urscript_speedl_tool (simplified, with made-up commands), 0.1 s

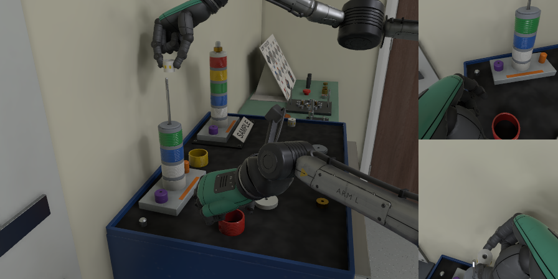R -87 163 748, -16 87 -47, -94 0 33, 10, tips 15 28 124, 15 61 125, 7 45 62, -10 43 56, -22 41 51. L 17 395 574, 9 86 49, 98 0 -18, 49, tips 15 -3 125, 15 -90 126, 6 -44 74, -10 -40 66, -21 -39 60. Base. Camera 461, -1 41 91, 100 3 0

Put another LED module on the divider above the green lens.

right: speedl(in_tool([0.033, -0.002, 0.036, 0.00, 0.00, 0.00]), a=5)
right: rq_move(255)
right: set_thumb([0.000, 0.000, 0.000])
right: set_index([0.000, 0.000, 0.000])
right: set_middle([0.000, 0.000, 0.000])
right: set_ring([0.000, 0.000, 0.000])
right: set_little([0.000, 0.000, 0.000])
left: speedl(in_tool([0.000, 0.000, 0.000, 0.00, 0.00, 0.00]), a=5)
left: rq_move(125)
left: set_thumb([0.000, 0.000, 0.000])
left: set_index([0.000, 0.000, 0.000])
left: set_middle([0.000, 0.000, 0.000])
left: set_ring([0.000, 0.000, 0.000])
left: set_little([0.000, 0.000, 0.000])
set_base([0.000, 0.000, 0.00])
